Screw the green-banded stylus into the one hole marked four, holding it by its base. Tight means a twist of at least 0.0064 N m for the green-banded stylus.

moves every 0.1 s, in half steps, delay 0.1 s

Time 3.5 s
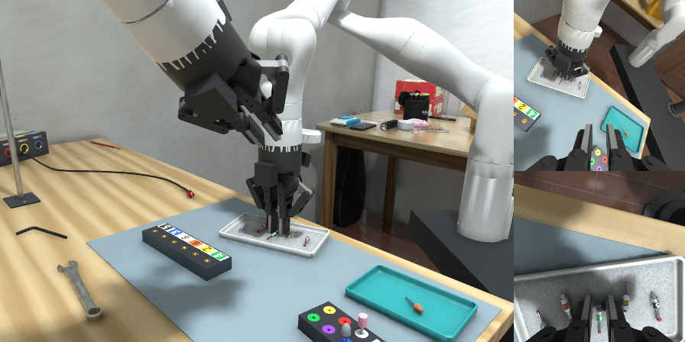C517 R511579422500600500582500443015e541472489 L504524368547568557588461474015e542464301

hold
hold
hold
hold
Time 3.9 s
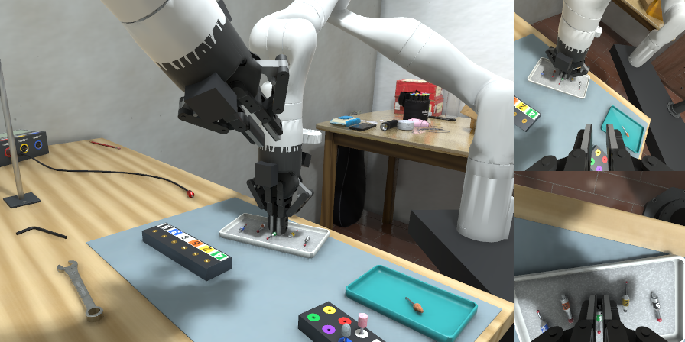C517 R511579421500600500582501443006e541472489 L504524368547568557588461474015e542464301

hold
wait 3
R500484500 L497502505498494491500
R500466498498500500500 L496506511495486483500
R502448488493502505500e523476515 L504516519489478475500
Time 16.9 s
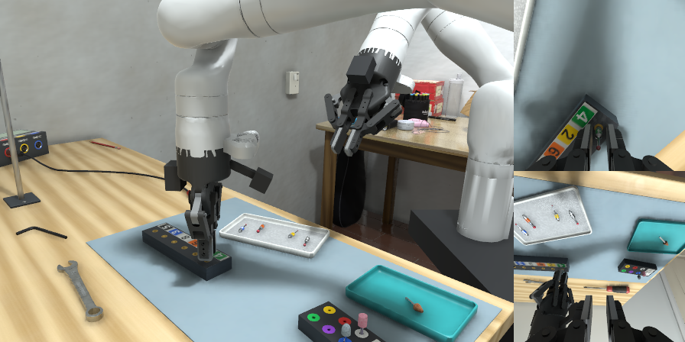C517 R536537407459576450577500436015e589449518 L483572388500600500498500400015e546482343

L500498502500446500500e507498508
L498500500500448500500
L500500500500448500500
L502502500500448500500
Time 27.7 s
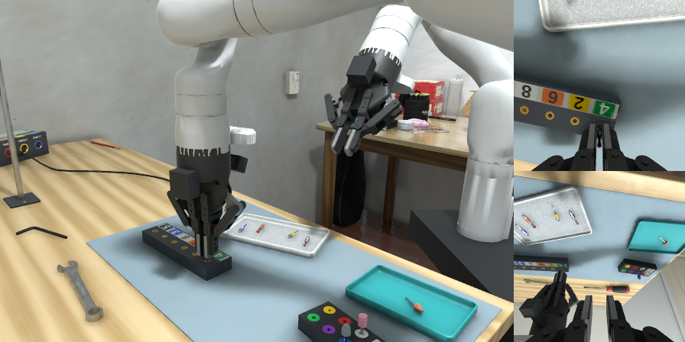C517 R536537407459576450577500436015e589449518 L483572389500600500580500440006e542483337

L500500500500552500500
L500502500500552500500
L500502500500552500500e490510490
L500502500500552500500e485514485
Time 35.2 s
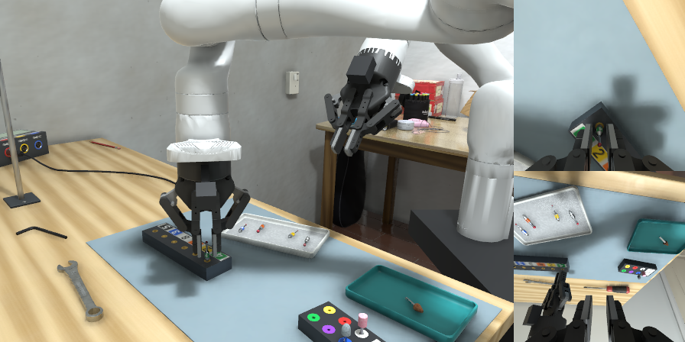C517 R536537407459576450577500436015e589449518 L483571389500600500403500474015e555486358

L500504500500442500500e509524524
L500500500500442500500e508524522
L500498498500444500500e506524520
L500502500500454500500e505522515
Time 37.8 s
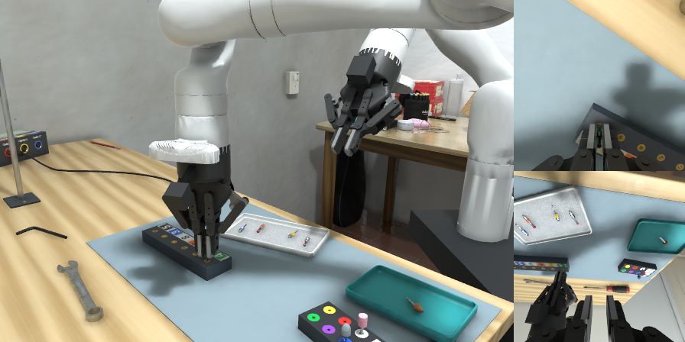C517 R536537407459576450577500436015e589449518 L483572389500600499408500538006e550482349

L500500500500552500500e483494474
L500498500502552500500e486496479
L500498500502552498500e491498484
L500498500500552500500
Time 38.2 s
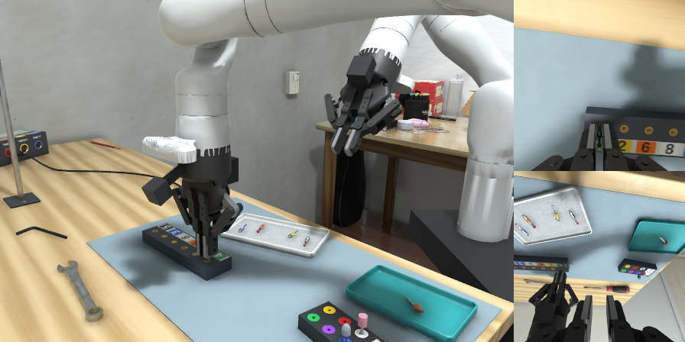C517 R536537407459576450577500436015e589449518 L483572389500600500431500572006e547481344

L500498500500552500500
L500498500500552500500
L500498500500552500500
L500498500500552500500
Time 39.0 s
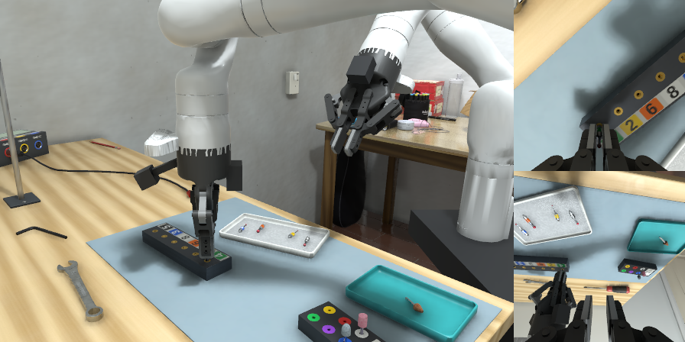C517 R536537407459576450577500436015e589449518 L483572389500600499505501600006e546482342

L500498500500552500500
L500498500502552500500
L500498500502552500500
L500498500500552498500
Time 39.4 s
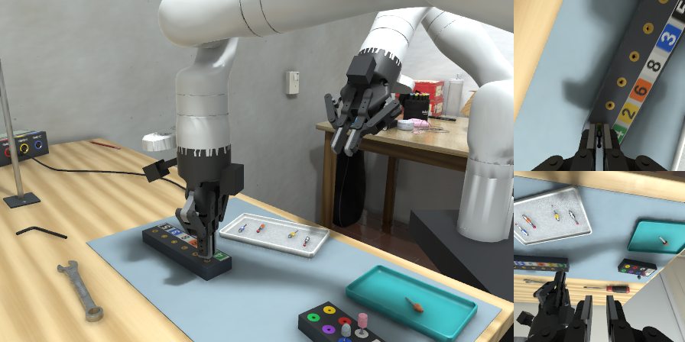C517 R536537407459576450577500436015e589449518 L483572389500600500545500589006e545481341

L500498500500552500500
L500498500500552500500
L500498500500552500500
L500498500500552500500
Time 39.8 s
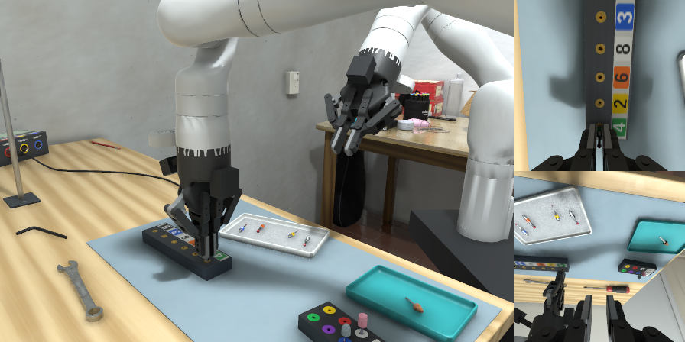C517 R536537407459576450577500436015e589449518 L483572389500600500577500564006e544482340

L500498500500552500500
L500498500500552500500
L500498500500550498500
L500498500500552500500
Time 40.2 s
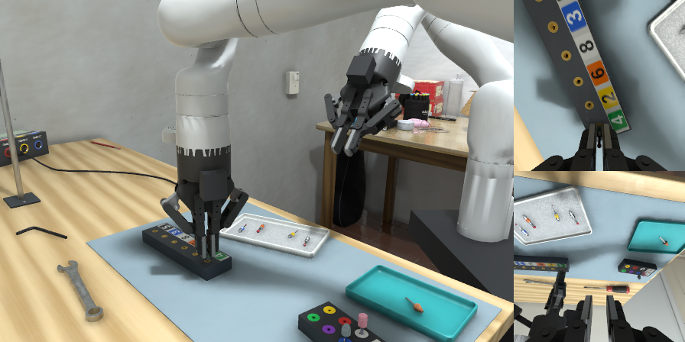C517 R536537407459576450577500436015e589449518 L483572389500600500596500529006e543483339

L500498500500552500500
R500500500 L500500500500552500500
L500498500500552498500
L500498500500552500500
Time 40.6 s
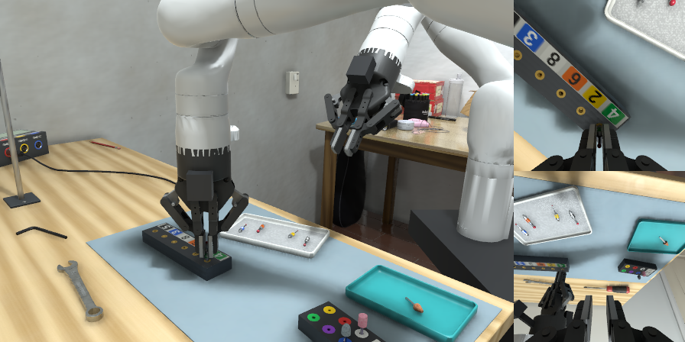C517 R536537407459576450577500436015e589449518 L483572389500600500599500488006e542483338

L500498500500552500500
L500498500500552500500
L500498500500552500500
L500498500500552500500
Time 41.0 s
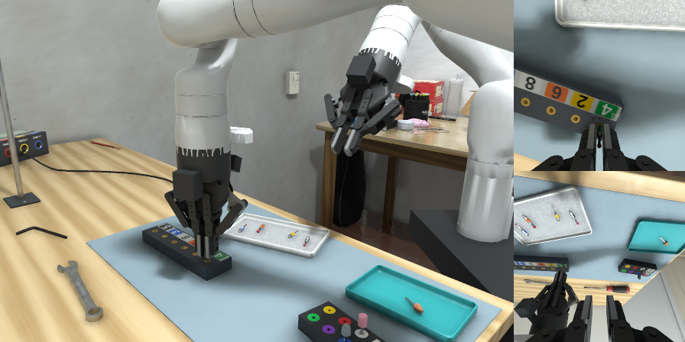C517 R536537407459576450577500436015e589450518 L483572389500600500586500450006e542483337

L500500500500552498500e488510487
L500500500500552500500e483514482
L500500500500554500500e482516480
L500500500500556500500e482518480
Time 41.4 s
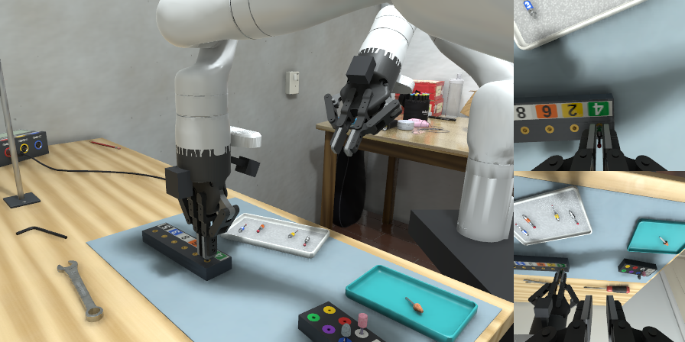C517 R536537407459576450577500436015e589450518 L483572389499600500559500419006e539485333

L500500500500556498500e481522482
L500500500500556498500e483522484
L500500500500554498500e485522485
L500500500500552500500e486522487
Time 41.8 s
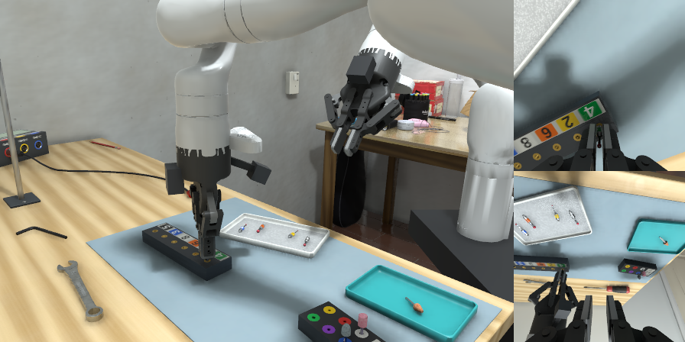C517 R536537407459576450577500436015e589449518 L483572389500600500519500402006e535490330

L500498500500552500500e486522489
L500498500500548500510e491516492
L500498500500528500509
hold
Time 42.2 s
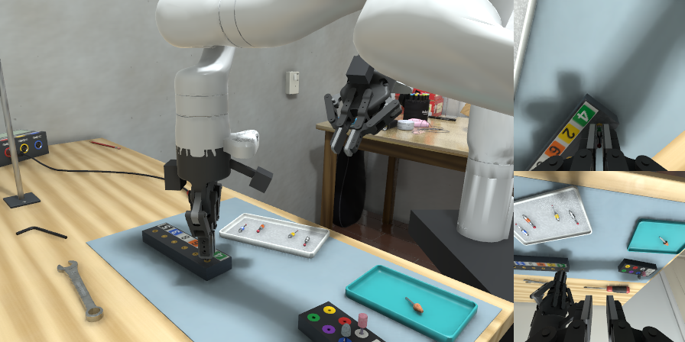C517 R536537407459576450577500436015e589449518 L483572389500600500483500402006e533493328

hold
hold
hold
hold
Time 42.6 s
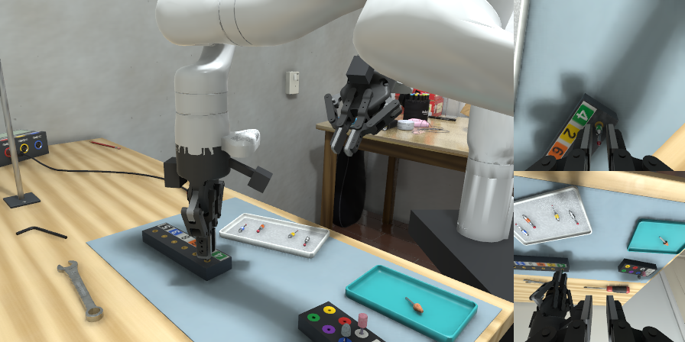C517 R536537407459576450577500436015e589449518 L483572389500600500482500402015e533493328

hold
hold
L500502500500476500500e505492505
L500502500500452500500e512482511
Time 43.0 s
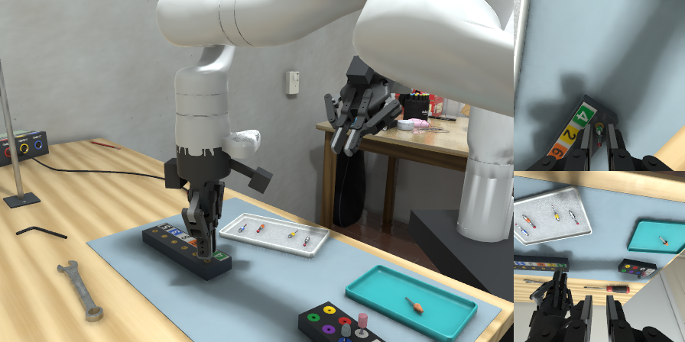C517 R536537407459576450577500436015e589450518 L483572389500600500489500401015e534492328

L500498500500444500500e516476514
L500498500500442500500e516476514
L500498500500440500500e517478516
L502500502500442500500e517480518
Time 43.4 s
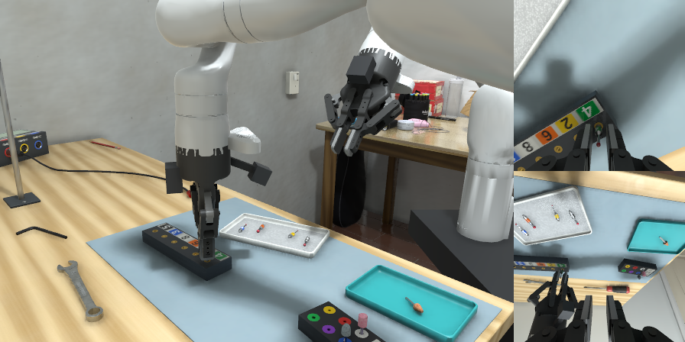C517 R536537407459576450577500436015e589450518 L483572389500600500534500406015e537488332

L500498500500442500500e519480518
L498498498500440500500e519480518
L500500500500438500500e520484523
L500500500500438500500e522484523
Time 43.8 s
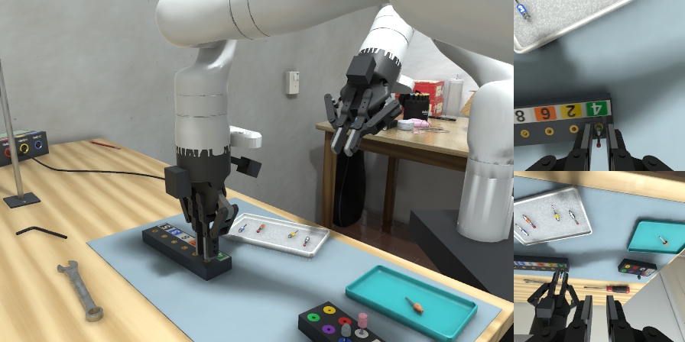C517 R536537407459576450577500436015e589450518 L483572388500600500573500431015e541484337

L500500502502440500500e520486523
L500500500500444500500e518490522
L500498500500448500500e517492524
L500498500500450500500e518494522
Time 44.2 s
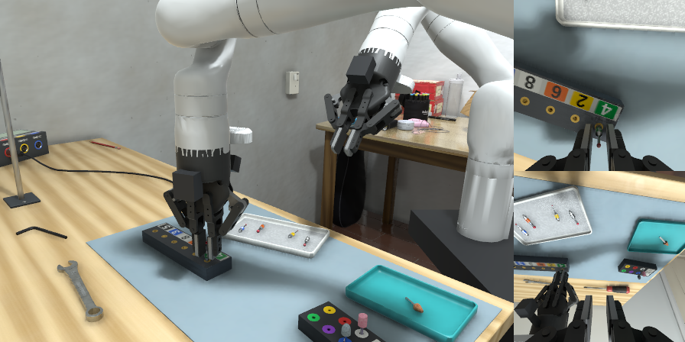C517 R536537407459576450577500436015e589450518 L483572389500600500595500469015e545482342

L500502500500448500500
L500502500500448500500
L500500500500448502500
L500500500500448500500
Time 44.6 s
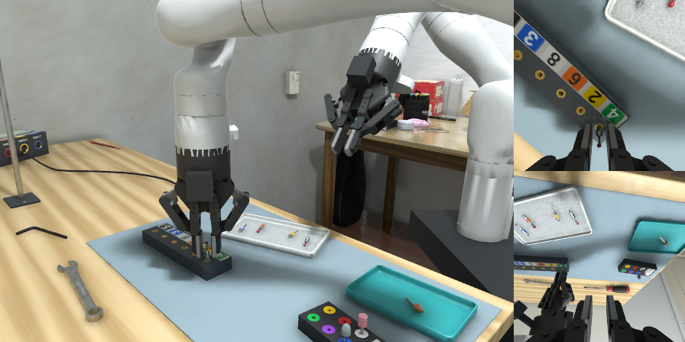C517 R536537407459576450577500436015e589450518 L483572389500600500600500509015e547481344

L500500500500448500500
L498502498500448500500
L502500502500450500500
L500498502500448500500
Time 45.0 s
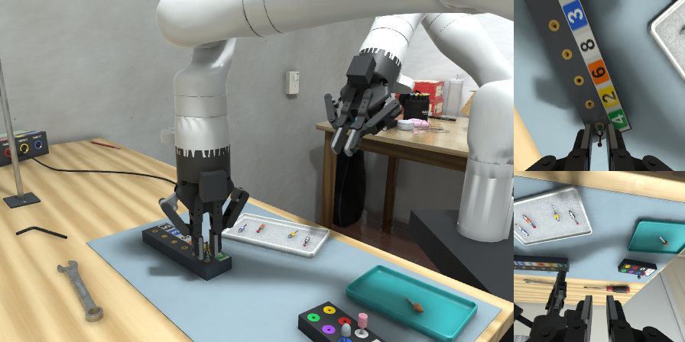C517 R536537407459576450577500436015e589449518 L483572389500600500588500548015e548481345

L500500500500448500500
L498502498498448500500
L500500500500448500500
L502500502500448500500
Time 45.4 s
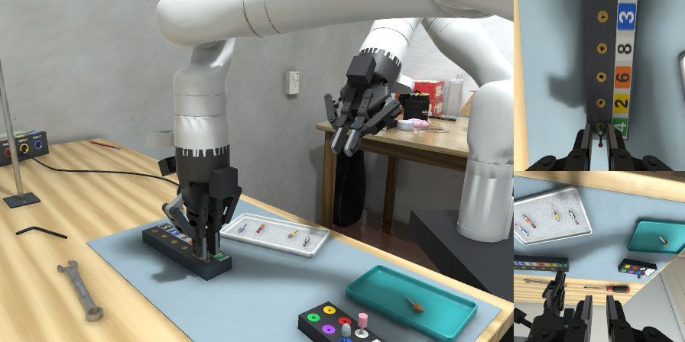C517 R536537407459576450577500436015e589449518 L483572389500600500562500579015e549482346

L500500498500448500500
L500502500500448500500
L500500500500448500500
L500498502500448500500
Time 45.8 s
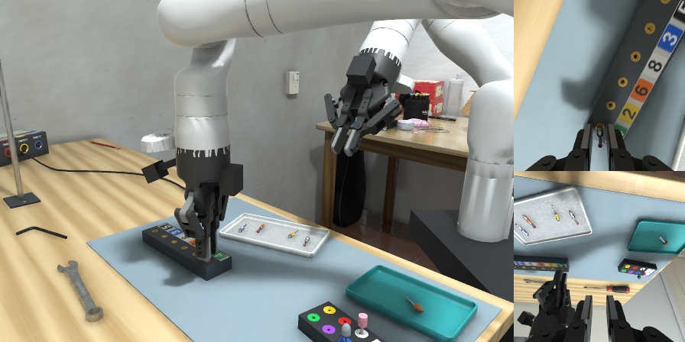C517 R536537407459576450577500436015e589450518 L483572389500600500525500597015e549482347

L500500500500448500500
L500502500500448500500
L500500498498448500500
L502500500500448500500
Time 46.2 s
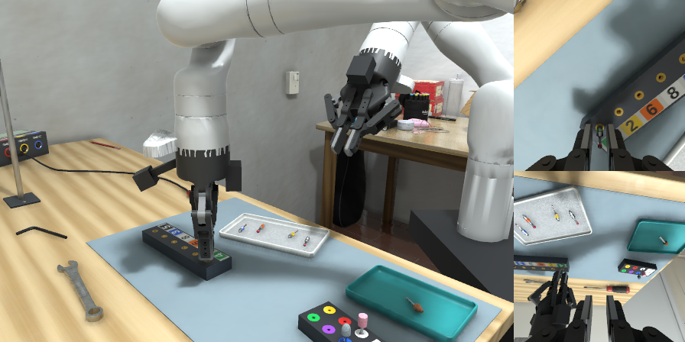C517 R536537407459576450577500436015e589450518 L483572389500600500485500599015e550482349

L500502500500448500500
L498500500500448500500
L500500502500448500500
L500500500500448500500
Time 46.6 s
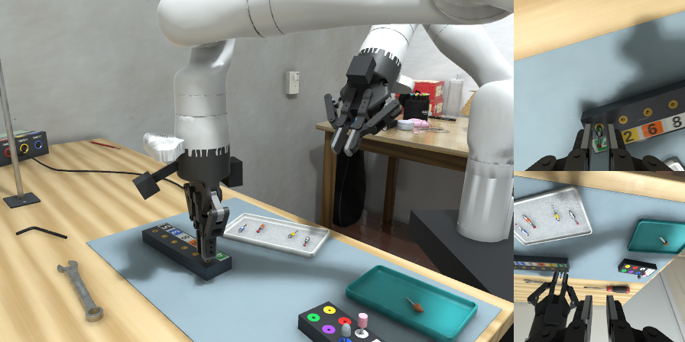C517 R536537407459576450577500436015e589450518 L483572389500600500447500584015e551482350

L500500500500448500500
L500500500500448500500
L502500500500448500500
L500500498498448500500
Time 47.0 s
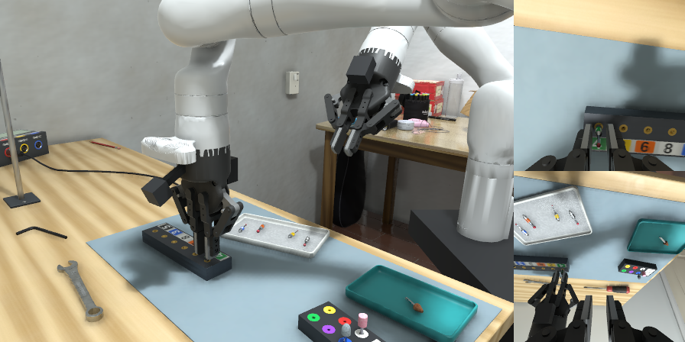C517 R536537407459576450577500436015e589450518 L483572389500600500417500556015e552482351

L500500500500448500500
L500500500500448500500
L500500500500448500500e505508513
L500500500500448500500e510512521
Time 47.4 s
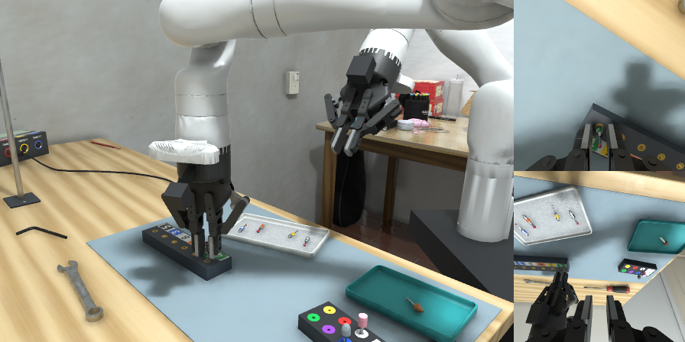C517 R536537407459576450577500436015e589450518 L483572389500600500402500519015e553483353

L502502500500448500500e513516525
L500500498500444500500e513518525
L500500500500444500500e511520525
L500502500500442500500e509522524
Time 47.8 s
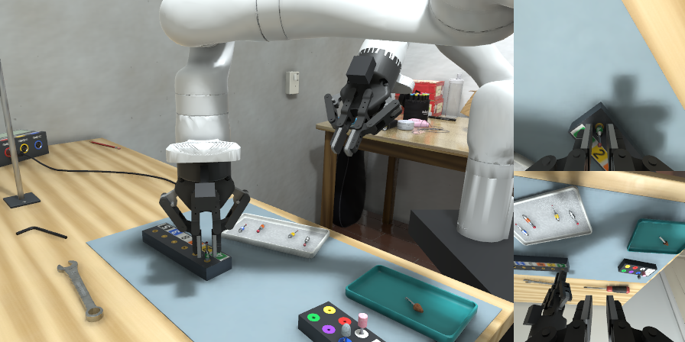C517 R536537407459576450577500436015e589450518 L483572389500600500403500476015e556486358

L500502500500442500500e510524522
L500498500500444500500e508524520
L500500500500444500500e506526520
L500502500500450500500e505524517
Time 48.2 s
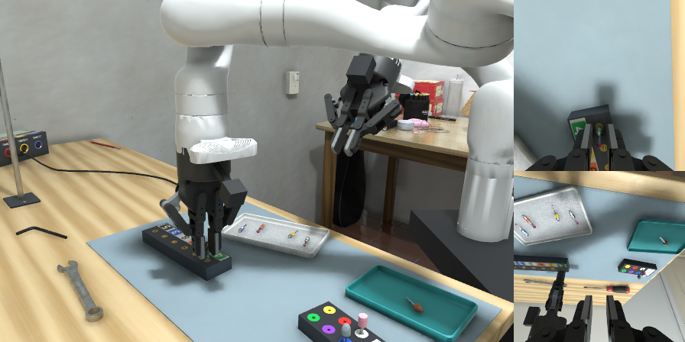C517 R536537407459576450577500436015e589450518 L483572389500600500423500437015e558492363

L500502500500472500500e502514509
L500502500500492500500e500506502
hold
L500498500500500500485
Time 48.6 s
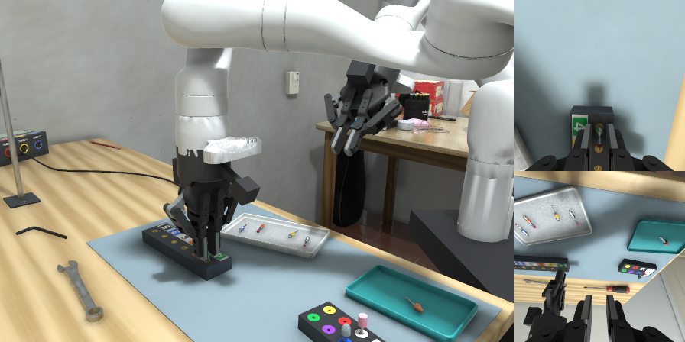C517 R536537407459576450577500436015e589450518 L483572389500600500432500427015e558493365

hold
hold
hold
hold
hold
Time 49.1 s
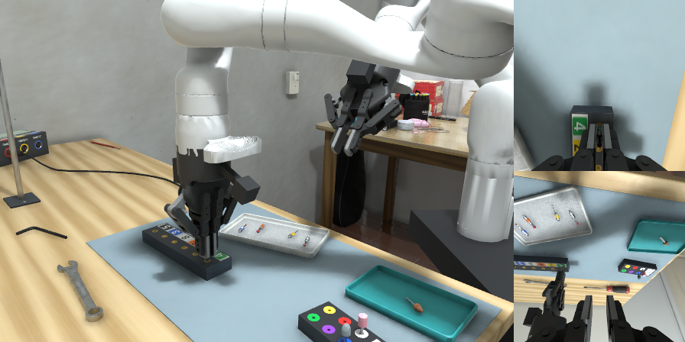C517 R536537407459576450577500436015e589450518 L483572389500600500432500427006e558493365

L500500500500506500500
L500500500500526500500e496488491
L500500500500548500500e494478482
L500500500500556500500e492474480
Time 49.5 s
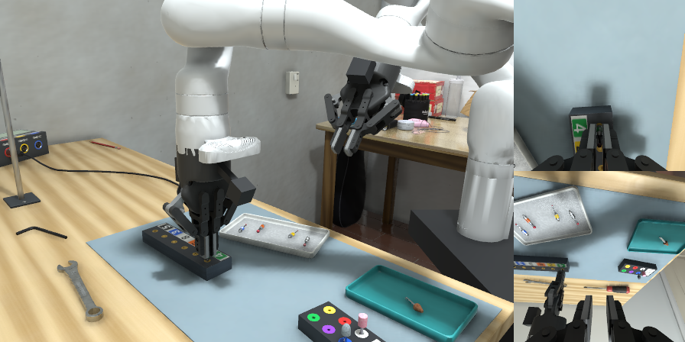C517 R536537407459576450577500436015e589450518 L483572389500600500419500442006e557491363

L500500500500558500500e490476478
L500500500500558500500e488478477
L500500500500558500500e489480475
L500500500502558498500e487480475
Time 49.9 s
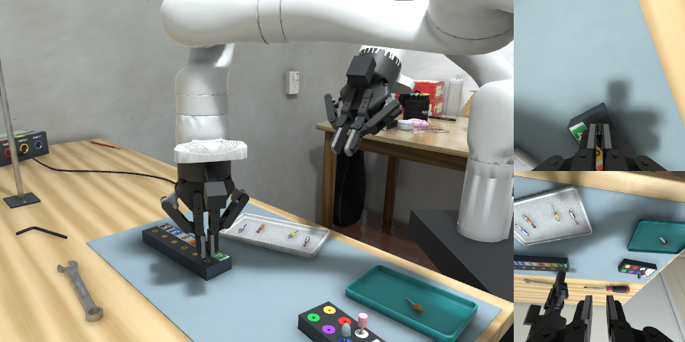C517 R536537407459576450577500436015e589450518 L483572389500600499401499483006e555486358

L500500500502558498500e485482472
L500500500500560500500e485484472
L500500500500562500500e483486472
L500500500500560500500e484488470
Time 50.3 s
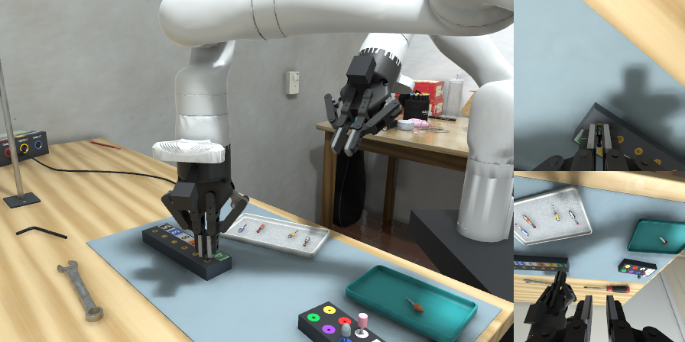C517 R536537407459576450577500436015e589450518 L483572389500600500405500530006e552483352

L500500500500554500500e483490472
L500500500502552500500e483494474
L500500500502552498500e485496474
L500500500500552500500e489498483
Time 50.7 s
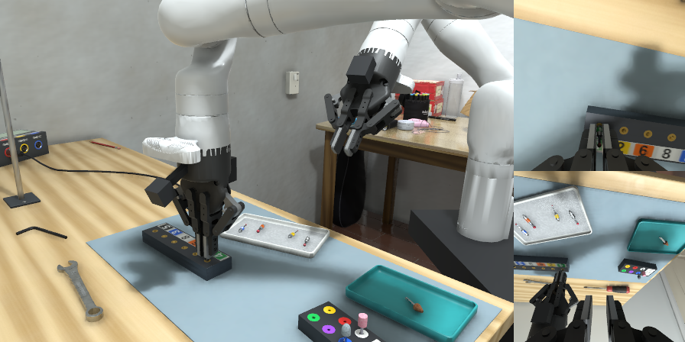C517 R536537407459576450577500436015e589449518 L483572389500600500425500566006e548482346

L500500500500552500500
L500500500500552500500
L500500500500552500500
L500500500500552500500
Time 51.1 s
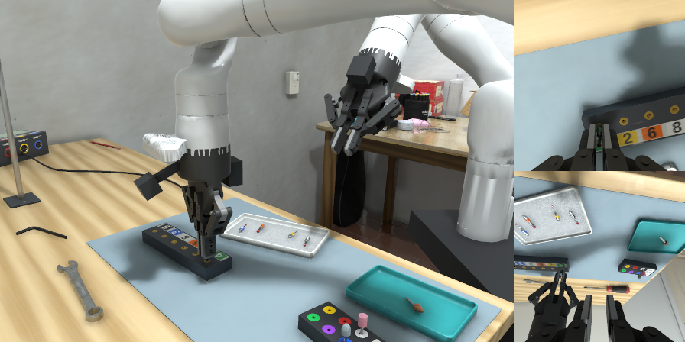C517 R536537407459576450577500436015e589449518 L483572389500600499458500591006e547482344

L500500500500552500500
L500500500500552500500
L500500500500552500500
L500500500500552498500
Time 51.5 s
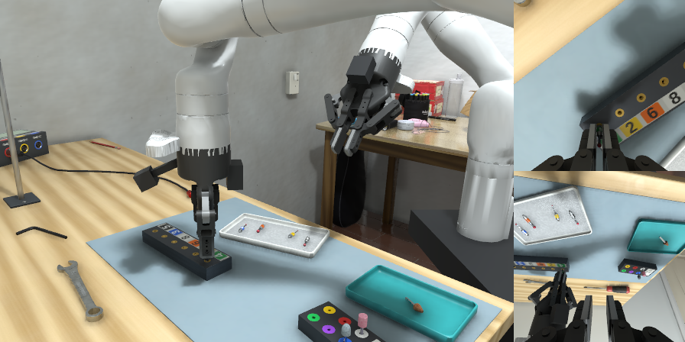C517 R536537407459576450577500436015e589450518 L483572389500600499497501600006e546481343

L500500500500552498500
L500500500502552500500
L500500500502552500500
L500500500500552500500
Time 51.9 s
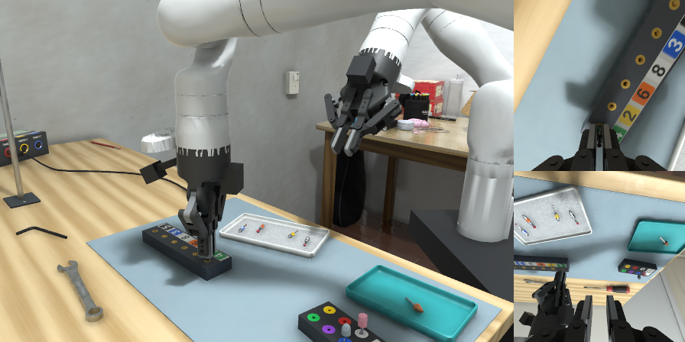C517 R536537407459576450577500436015e589450518 L483572389500600500537500593006e545481342

L500500500500550500500
L500500500500552500500
L500500500500552500500
L500500500500552500500
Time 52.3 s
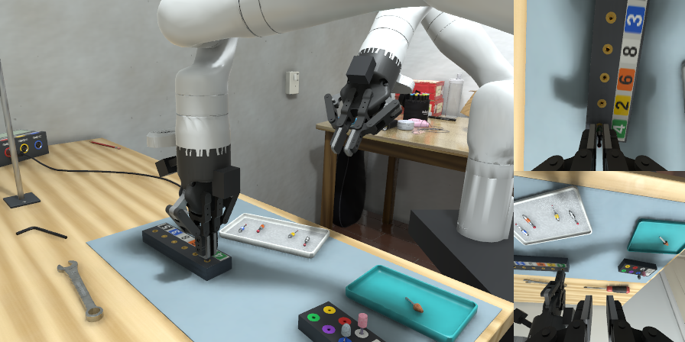C517 R536537407459576450577500436015e589450518 L483572389500600500571501571006e545482341

L500500500500552500500
L500500500500552498500
L500500500500552498500
L500500500500552500500
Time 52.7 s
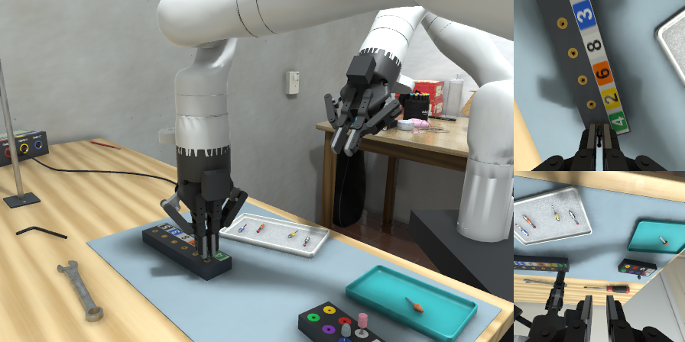C517 R536537407459576450577500436015e589450518 L483572389500600500593500537006e544483340

L500500500500552500500
L500500500500552500500
L500500500500552500500
L500500500500552500500
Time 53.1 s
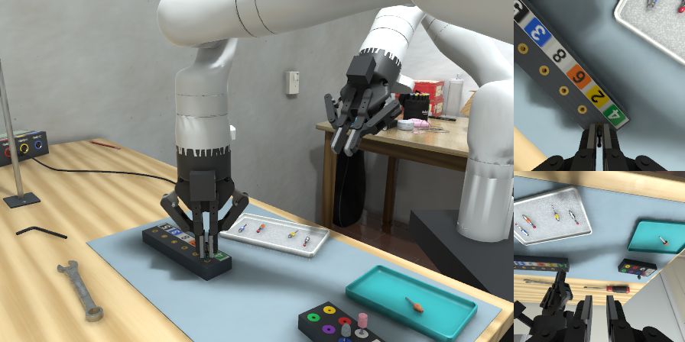C517 R536537407459576450577500436015e589450518 L483572389500600500600500497006e543482339

L500500500500552498500
L500500500500552500500
L500500500500552500500
L500500500500552500500
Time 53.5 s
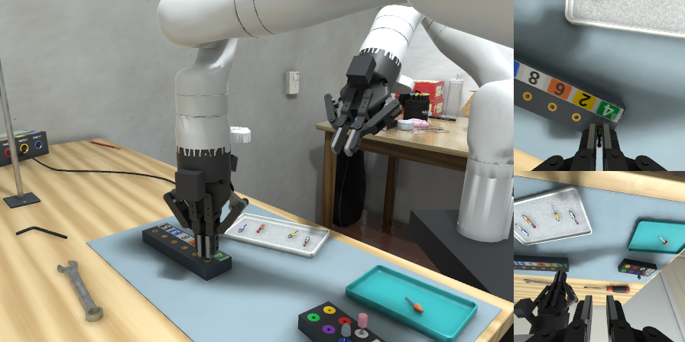C517 R536537407459576450577500436015e589450518 L483572389500600500590500457006e542483338

L500500500500552498500
L500500500500552500500
L500500500500552500500
L500500500500552500500
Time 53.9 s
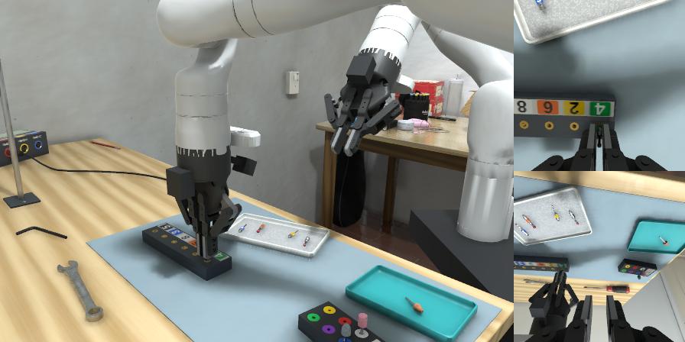C517 R536537407459576450577500436015e589450518 L483572389500600500566500425006e541483336

L500500500500552500500e490508490
L500500500500552500500e485512483
L500500500500552500500e483518482
L500500500500552498500e481520482
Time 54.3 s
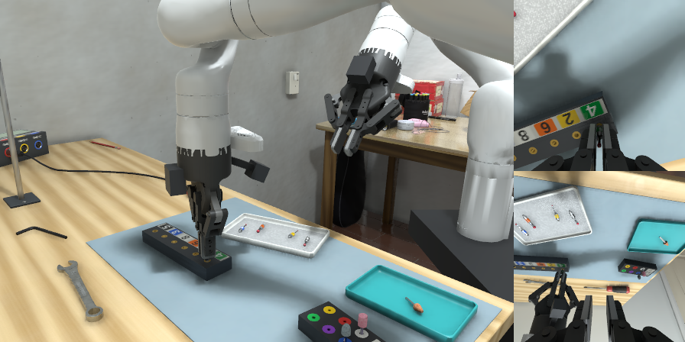C517 R536537407459576450577500436015e589450518 L483572389499600500530500405006e539485333

L500500500500554498500e483520482
L500500500500556500500e483520484
L500500500500556500510e483522484
L500500500500538500509e490516490
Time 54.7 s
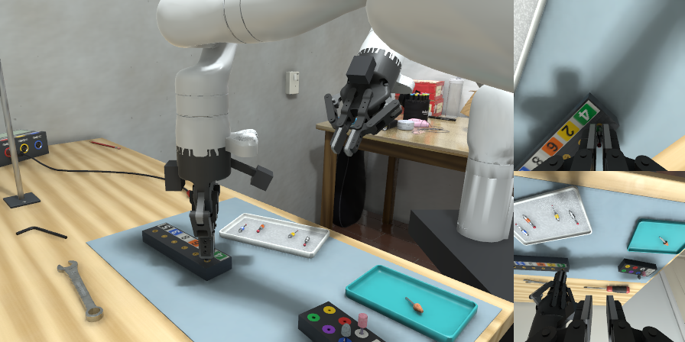C517 R536537407459576450577500436015e589450518 L483572389500600500488500401006e535490330

L500500500500514500500
hold
hold
hold
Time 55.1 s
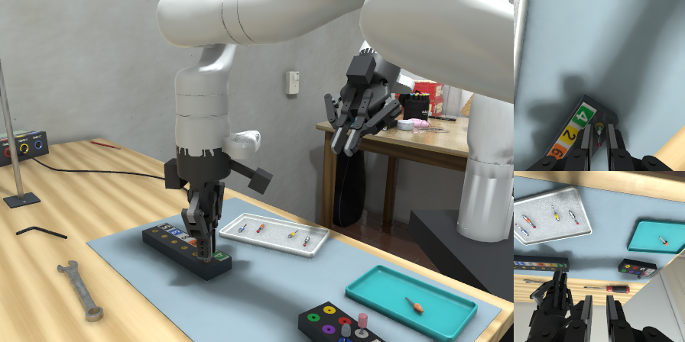C517 R536537407459576450577500436015e589449518 L483572389500600500482500402015e535491329

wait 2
L500500500500476500500e507492508
L500500500500450500500e514482513
L500498500500442500500e517478516
L500500500500440500500e519480518
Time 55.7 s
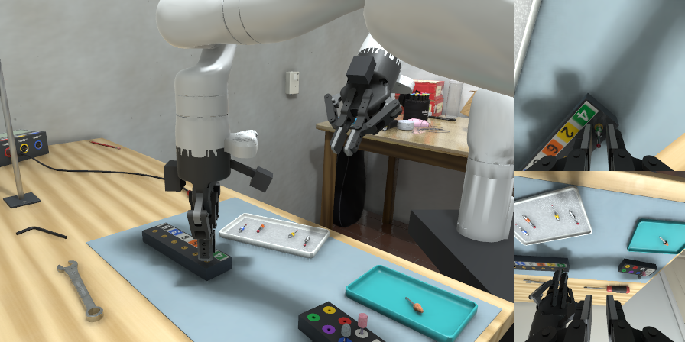C517 R536537407459576450577500436015e589450518 L483572389500600500506500400015e537488332

L500500500500440500500e519480518
L500498500500440500500e518482520
L500500500500440500500e520484523
L498500500500440500500e520484523
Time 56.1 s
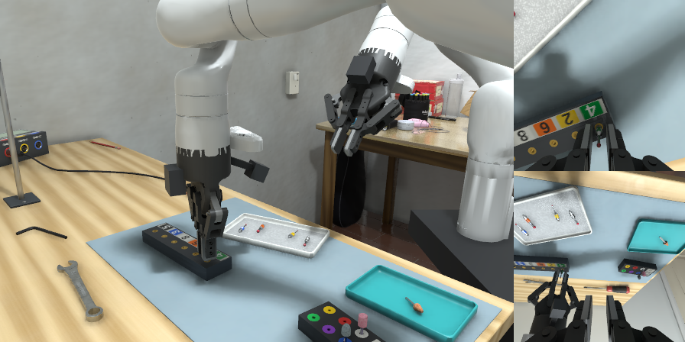C517 R536537407459576450577500436015e589450518 L483572389500600500551500414015e541484336

L500500502502440500500e520486523
L500500502500440500500e521488525
L500498500500442500500e519492526
L500498500500444500500e515494517
